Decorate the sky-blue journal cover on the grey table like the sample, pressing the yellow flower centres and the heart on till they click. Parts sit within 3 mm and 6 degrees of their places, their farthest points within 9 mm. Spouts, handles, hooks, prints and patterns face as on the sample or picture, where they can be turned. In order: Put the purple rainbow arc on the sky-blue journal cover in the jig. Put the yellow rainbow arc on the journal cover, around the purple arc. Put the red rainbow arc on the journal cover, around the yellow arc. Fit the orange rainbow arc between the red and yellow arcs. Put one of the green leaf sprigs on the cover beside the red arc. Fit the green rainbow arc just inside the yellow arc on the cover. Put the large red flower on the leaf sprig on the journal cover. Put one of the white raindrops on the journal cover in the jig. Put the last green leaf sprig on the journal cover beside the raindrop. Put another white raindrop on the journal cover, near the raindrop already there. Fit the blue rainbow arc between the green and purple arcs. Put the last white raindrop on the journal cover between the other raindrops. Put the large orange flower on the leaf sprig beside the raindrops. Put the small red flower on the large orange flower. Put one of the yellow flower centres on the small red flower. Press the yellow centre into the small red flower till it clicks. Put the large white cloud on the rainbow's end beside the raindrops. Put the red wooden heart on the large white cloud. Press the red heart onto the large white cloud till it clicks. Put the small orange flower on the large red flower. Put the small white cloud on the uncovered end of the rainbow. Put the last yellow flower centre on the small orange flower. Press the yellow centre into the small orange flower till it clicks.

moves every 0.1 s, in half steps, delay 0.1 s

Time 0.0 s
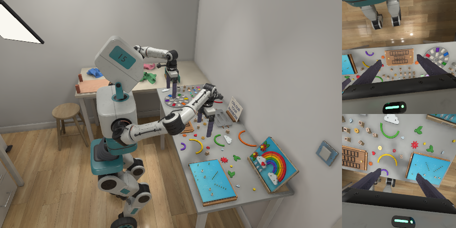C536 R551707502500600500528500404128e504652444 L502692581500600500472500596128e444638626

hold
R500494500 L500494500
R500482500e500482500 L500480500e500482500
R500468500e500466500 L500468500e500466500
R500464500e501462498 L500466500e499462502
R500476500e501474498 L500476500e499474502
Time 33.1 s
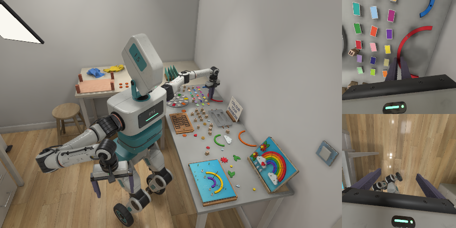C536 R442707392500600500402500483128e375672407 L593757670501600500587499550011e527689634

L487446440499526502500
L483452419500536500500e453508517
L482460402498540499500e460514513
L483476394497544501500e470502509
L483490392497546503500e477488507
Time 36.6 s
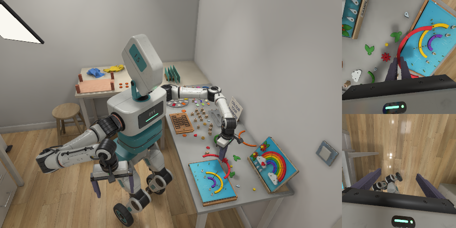C536 R442707392500600500402500483128e375672407 L579743474499600501430500429011e571675551

L497504407498540499500
L497508422498532499500
L498516447499522497500
L501522471499512497500
L503522490
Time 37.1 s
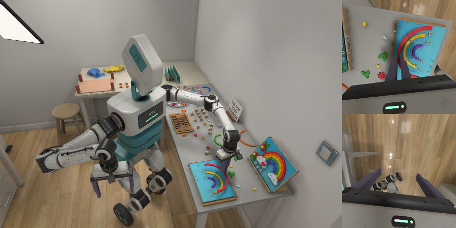C536 R441707392500600500402500483128e375672407 L577746454500600501412500453011e563677527

L503518499
L500512500498500499500
L500508500
hold
hold
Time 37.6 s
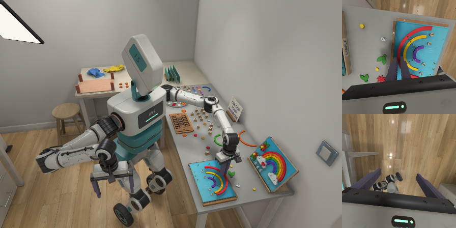C536 R442707392500600500402500483128e375672407 L578750453500600500411500454011e563679527

hold
L500504500
L501510498499502502500
L501516498
L500520500500500500500
L500516500
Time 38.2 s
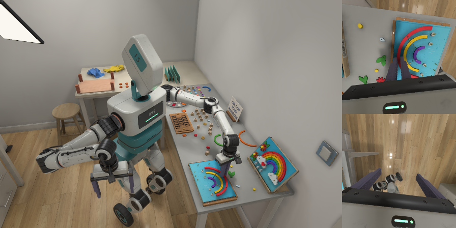C536 R442707392500600500402500483128e375672407 L578752453499600500411499455011e562681526

L500508500500500500510
L500504500500500500505
hold
L500500500
hold
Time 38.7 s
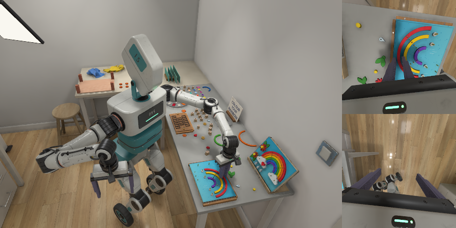C536 R442707392500600500402500483128e375672407 L578754453500600500411500455021e562682526

hold
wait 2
L500494500
L500486500
L503470505500498500500
L507458511500492500507
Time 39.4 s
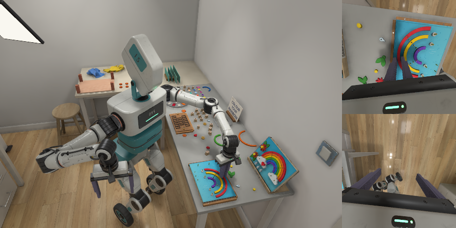C536 R442707392500600500402500483128e375672407 L578753453500600500411500455016e562681526

L518460531500474500500
L527472554500454500500
L540484573500438500500
L545494583502430501500
L548500588502428501500e521490580
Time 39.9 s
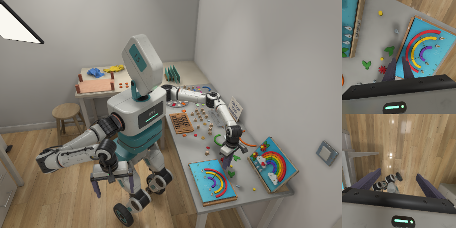C536 R442707392500600500402500483128e375672407 L584744464500600499430500429023e567677537

L548502588500426500500
L548500588500426500500
L547502590502426501500
L548500588502426501500
L548500588500426500500
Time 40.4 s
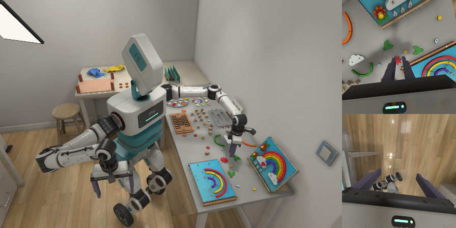C536 R442707392500600500402500483128e375672407 L597744488500600500492500400023e572676559

L550500589500426500500
L548500588500426500500
L548500588500426500500
L548500588502426501500
L548500588502426501500
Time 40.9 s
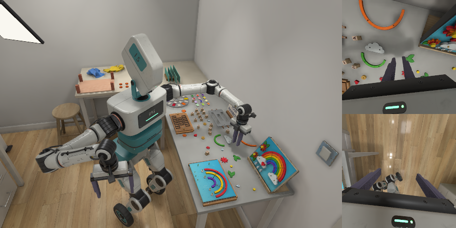C536 R442707392500600500402500483128e375672407 L610744513500600499559499419023e571676577

L548500588500426500500
L546500588500428500500
L545502583500432500500e491494529
L537512568502442501500
L528522551502456501500
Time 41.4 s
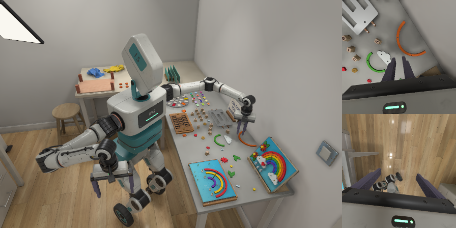C536 R442707392500600500402500483128e375672407 L623744536500600499597500475023e568677588

L516532528501476498500
L507534513501490498500
L501528503
L500522500
L501514498
